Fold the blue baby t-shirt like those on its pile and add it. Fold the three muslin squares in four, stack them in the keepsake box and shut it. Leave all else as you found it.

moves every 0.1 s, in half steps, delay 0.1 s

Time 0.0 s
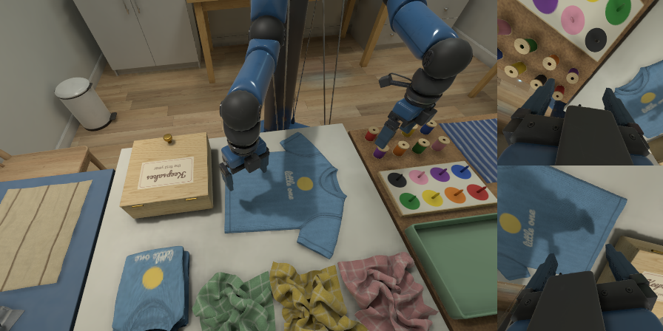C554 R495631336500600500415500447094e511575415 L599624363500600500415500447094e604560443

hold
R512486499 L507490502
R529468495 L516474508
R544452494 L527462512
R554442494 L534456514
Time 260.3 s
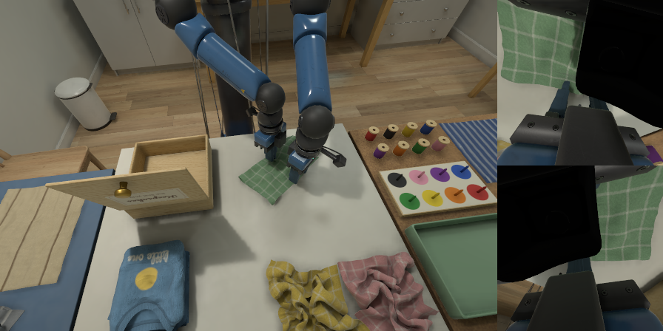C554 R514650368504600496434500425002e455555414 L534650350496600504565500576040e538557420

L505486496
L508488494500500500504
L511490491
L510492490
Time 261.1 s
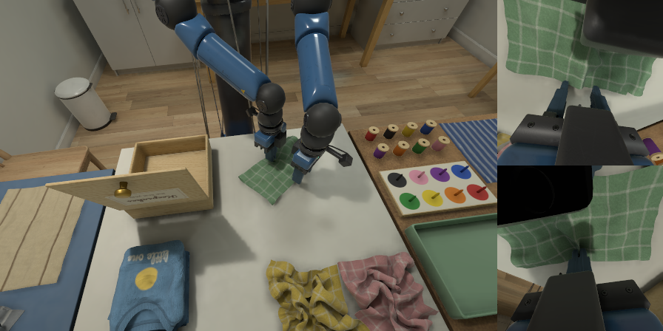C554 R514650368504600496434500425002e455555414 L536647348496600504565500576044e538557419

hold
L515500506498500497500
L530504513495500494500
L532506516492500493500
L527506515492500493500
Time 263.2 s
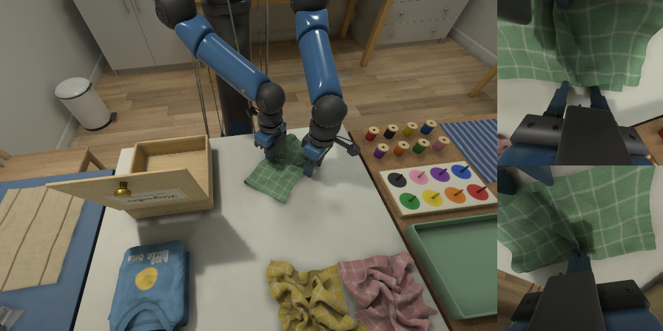C554 R514650368504600496434500425002e455555414 L546651356501600498565501576044e539559429

L511496504
L504490499
L496486488
L486488478503500500500
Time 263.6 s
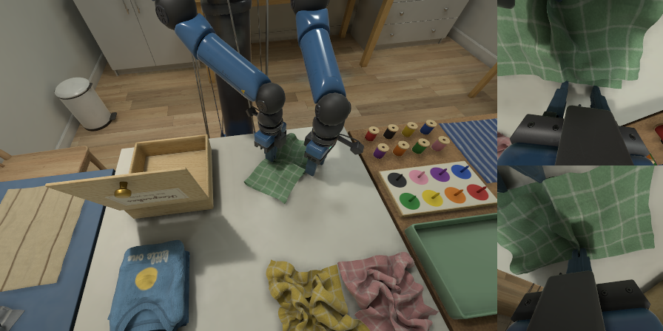C554 R514650368504600496434500425002e455555414 L547649356501600499565500576044e540559430

L474490467504500502500
L470492460502500503500
L471494462
L476496468501500502500
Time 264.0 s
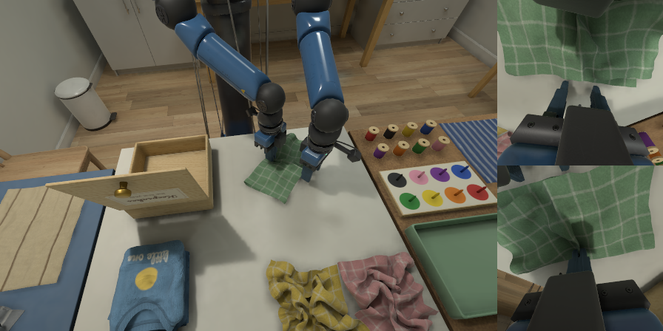C554 R514650368504600496434500425002e455555414 L542647349500600500566500576044e539558423

L485496481
hold
L500500503
hold
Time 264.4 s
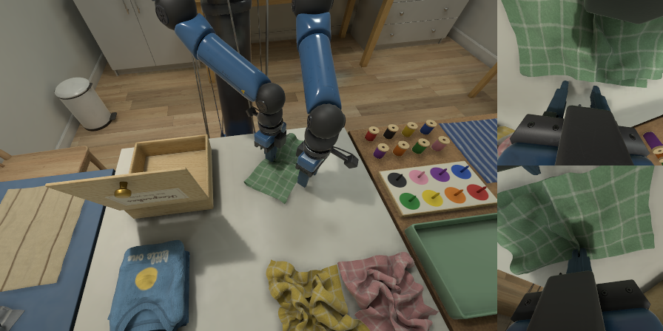C554 R514650368504600496434500425002e455555414 L540647345499600501566500576044e539556418

hold
hold
R500502500 L512492509
R500504500500500500534 L523484517
L531478524
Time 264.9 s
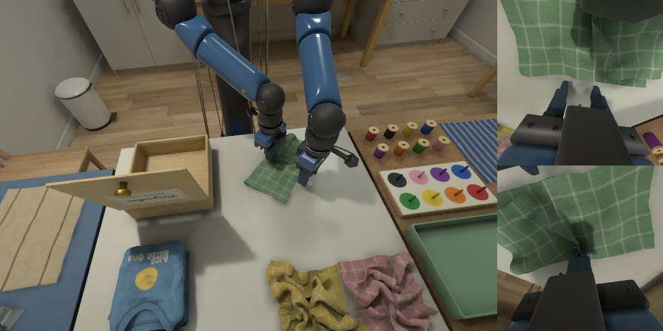C554 R514651368504600496434500425002e455555414 L540646346499600501565500576044e539557420

L532476526
L531478527
L528480527500500500497
L525480529
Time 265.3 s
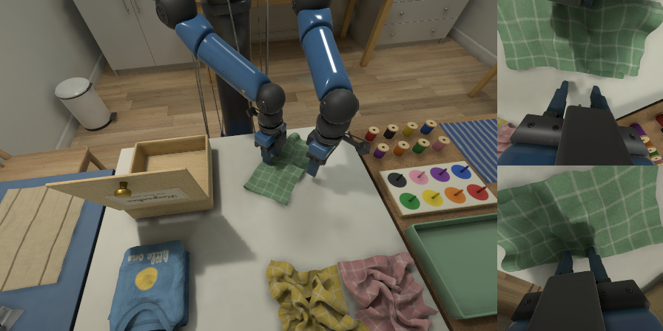C554 R514651368504600496434500425036e455555413 L547641352499600501565500576044e540559427

R499498498 L519480531499498498500
R499486498 L516482533499496496500
R496472498 L515484536498496494500
R494460495 L512486536496496495494
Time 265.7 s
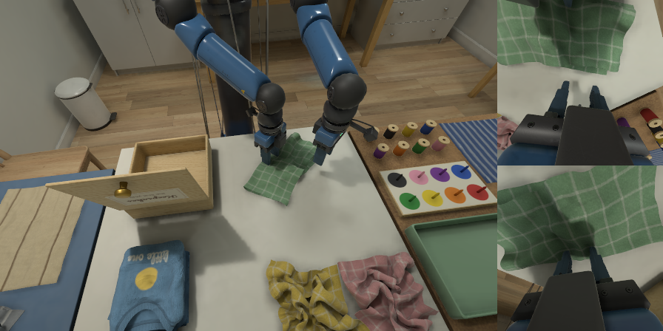C554 R514649367504600496434500425036e454556414 L552637358500600500564500576041e540560435

R493454490500500500497 L510486536498496497491
R491458479500496500500 L506488534498496497500
R489468469499492498496 L503492530498498497500
R488472454499492498500 L499494526498498497500
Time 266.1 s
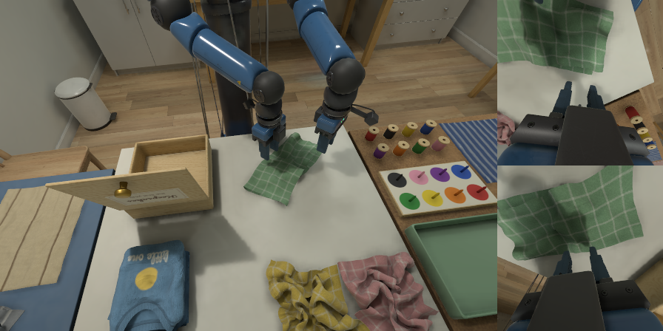C554 R513641366504600496435500424036e451557415 L554634365503600498562500578032e538560445

R489474446499492498500 L495494524
R494478439498490497500 L493496523
R498484438498490497497 L490498523500500500497
R511486442498492497500 L490498520
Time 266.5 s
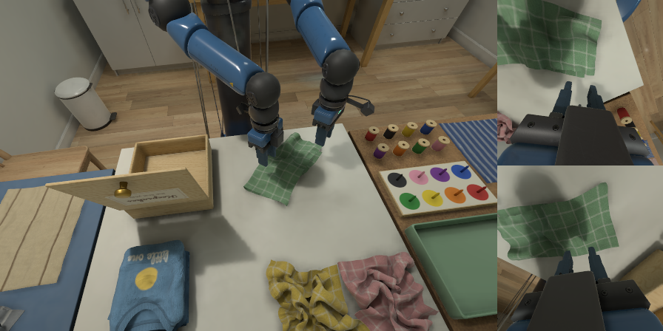C554 R510635354507600495441500419032e451556411 L553633372505600496561500579032e537560452

R523488445498494497500 L490498520500498500500
R536492445498492497500 L489496519
R543494447498492497500 L491498517
R540494454496492495500 L493498513499500498500
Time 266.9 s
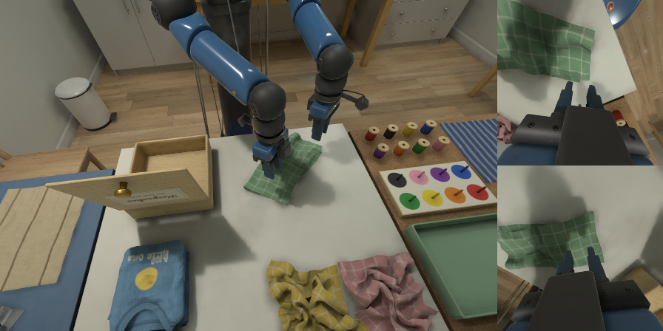C554 R515633341510599494446500416029e458551401 L551632376505600496561500579029e537560456

R533494464496494495500 L493498510
R518496481
R505498494 L498500501500498500500
hold
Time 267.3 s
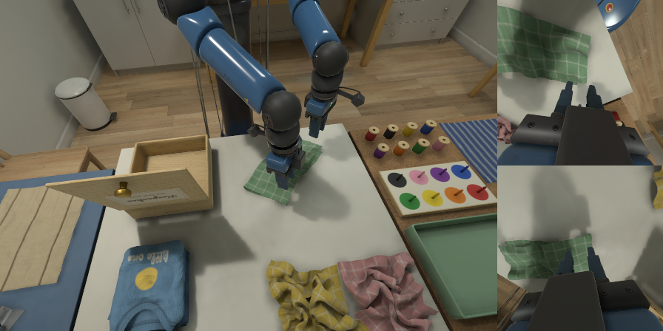C554 R522632333512599493449500414029e465545393 L549632378506600496561500579029e537559459

L500498500500500500500
L500500500
R500510500e500510500 L500510500e500510500
R500526500e502526499 L500526500e500526500
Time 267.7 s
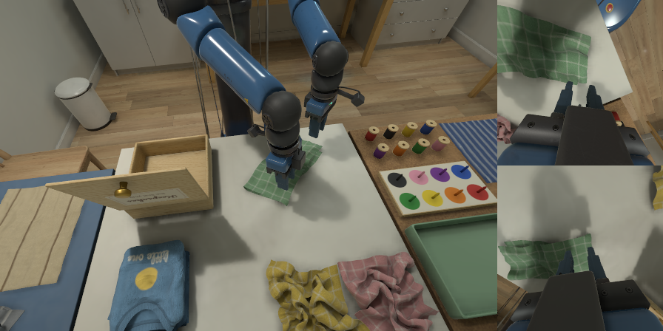C554 R521632333513599493449500414029e465545393 L549632378506600496560500580029e536559459

R500540500e502536499 L500540500e500538500
R500546500e503538498 L500546500e500540500
R500546500e503538498 L500546500e500540500
R500538500e500540500 L500538500e500540500
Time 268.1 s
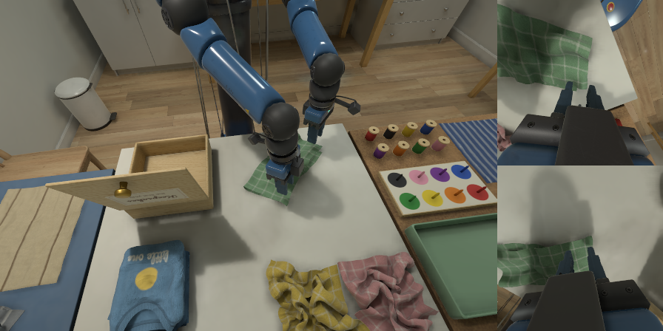C554 R522638333513599493449500414029e465551393 L549639378506600496560500580029e537566459

R501522502e496540505 L500522500e500536503
hold
R500500500
hold
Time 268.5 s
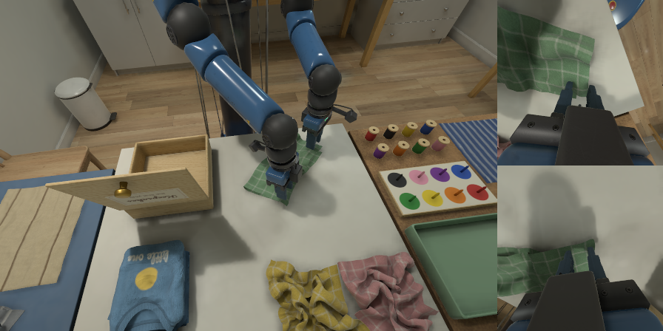C554 R522645333513599493449500414029e465559393 L549646378506600496560500580029e536573459

hold
hold
R500508500 L501508492500496500500
R498516501 L502516486500494500500
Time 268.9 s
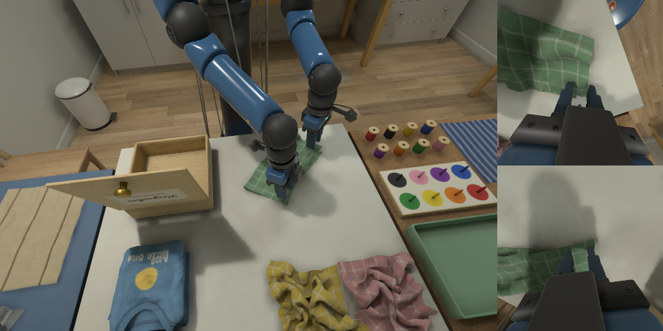C554 R522645333513599493449500414029e465558393 L549646378506600496560500580029e536573459

R498518501 L501520489500496500500
R500518500 L499518496
R502514499 L500514500
R501510502500498500471 L500510500500500500490
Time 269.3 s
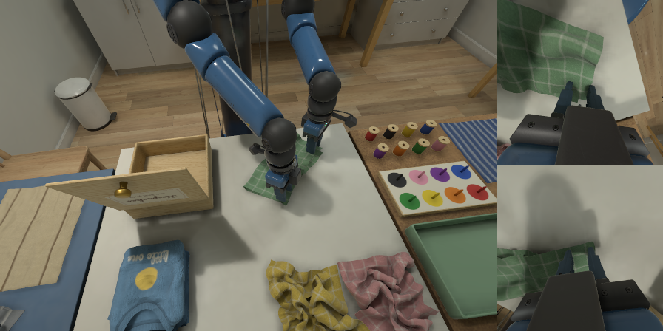C554 R522649333513599493449500414029e466557392 L550650376506600496558500582029e537573456

L499506498500500500490
R501504504 L499504498500500500490
R504504505 L498504497500500500490
R504502505 L498504497502500499490
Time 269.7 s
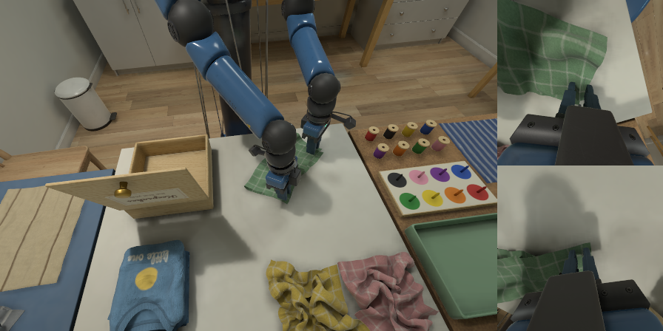C554 R522650333513599493450500413007e467556391 L549650376505600496558500582019e537573455

R501504504 L498504497502500499490
L498504501500500500495
R500502503 L498506501500500500495
hold
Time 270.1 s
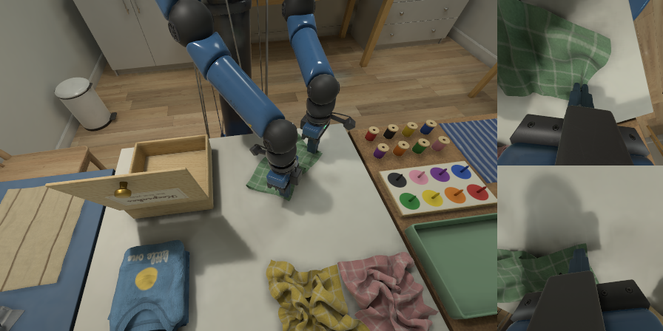C554 R522650334513599493450500413000e467556391 L549650375506600496558500582002e537573455

hold
hold
R500494500
R500486500500500500511
R502484503501498502500
